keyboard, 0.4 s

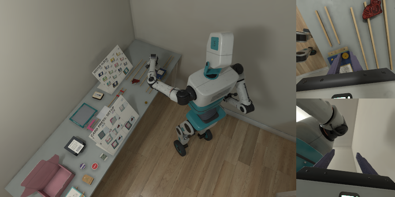R 575 1237 962, -35 -89 28, 41 12 90, 90. L -22 1438 1185, 0 100 1, -76 -1 65, 35. Base. Camera 1487, -5 85 53, 100 6 0

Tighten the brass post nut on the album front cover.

L> q12 x35
